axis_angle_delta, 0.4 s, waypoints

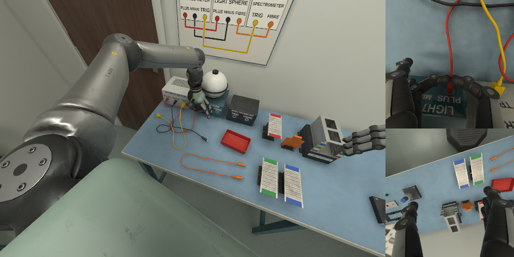R 495 -261 1170, 0 0 -100, 0 100 0, 126, tips 0 -75 145, 23 74 147, 0 74 147, -23 74 147. L 629 346 896, 3 -6 -100, -18 98 -7, 0, tips 0 11 129, 23 -79 145, 0 -6 131, -23 -79 145. Base. Head 33 51. Camera 116 41 1476, 52 34 -78, 55 -84 0

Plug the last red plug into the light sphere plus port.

right position: 0.1 0.1 0.0
left position: 0.5 -0.1 0.2; rotation: -0.11 -0.98 -0.18 0.8; gripper: 0.0; thumb: 0.0 -0.4 -0.4; index: 0.0 -0.6 -0.3; middle: 0.0 0.7 -0.6; ring: 0.0 -0.6 -0.3
base: 0.0 0.0 0.0
head: -0.2 0.0
